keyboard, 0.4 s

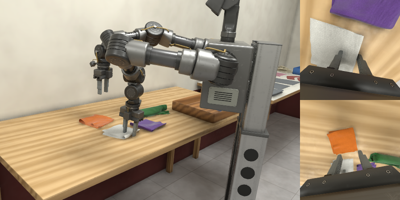R -224 382 1414, 0 100 0, 41 0 91, 49. L -63 532 1239, -6 100 3, 85 7 -52, 45. Base. Camera 1346, 2 28 96, 100 -7 0

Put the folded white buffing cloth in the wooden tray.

L> a4 r1 w1 x15
